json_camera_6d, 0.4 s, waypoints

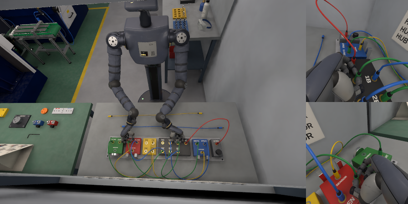R -170 296 994, 31 91 27, -92 36 -16, 2, tips 20 34 106, 19 57 107, 7 45 63, -10 43 55, -22 42 51. L 177 290 952, 10 98 19, -99 9 7, 2, tips 21 -34 106, 19 -57 108, 7 -45 63, -11 -43 55, -22 -42 50. Base. Camera 1053, -8 -49 -87
{"right": {"position": [-0.170, 0.296, 0.994], "rotation": [0.244, 0.201, -0.949, -0.919, 0.360, -0.160], "gripper": 0.002, "thumb": [0.020, 0.034, 0.106], "index": [0.019, 0.057, 0.107], "middle": [0.007, 0.045, 0.063], "ring": [-0.010, 0.043, 0.055], "little": [-0.022, 0.042, 0.051]}, "left": {"position": [0.177, 0.290, 0.952], "rotation": [-0.055, 0.200, -0.978, -0.993, 0.092, 0.075], "gripper": 0.002, "thumb": [0.021, -0.034, 0.106], "index": [0.019, -0.057, 0.108], "middle": [0.007, -0.045, 0.063], "ring": [-0.011, -0.043, 0.055], "little": [-0.022, -0.042, 0.050]}, "base": [0.000, 0.000, 0.000]}

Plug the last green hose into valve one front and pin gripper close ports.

{"right": {"position": [-0.168, 0.305, 1.006], "rotation": [0.245, 0.214, -0.945, -0.919, 0.361, -0.157], "gripper": 0.000, "thumb": [0.021, 0.059, 0.089], "index": [0.024, 0.034, 0.089], "middle": [0.007, 0.045, 0.063], "ring": [-0.010, 0.043, 0.055], "little": [-0.021, 0.041, 0.051]}, "left": {"position": [0.177, 0.300, 0.967], "rotation": [-0.053, 0.219, -0.974, -0.993, 0.091, 0.075], "gripper": 0.000, "thumb": [0.021, -0.060, 0.089], "index": [0.024, -0.033, 0.089], "middle": [0.007, -0.045, 0.063], "ring": [-0.010, -0.043, 0.055], "little": [-0.021, -0.041, 0.051]}, "base": [0.000, 0.000, 0.001]}
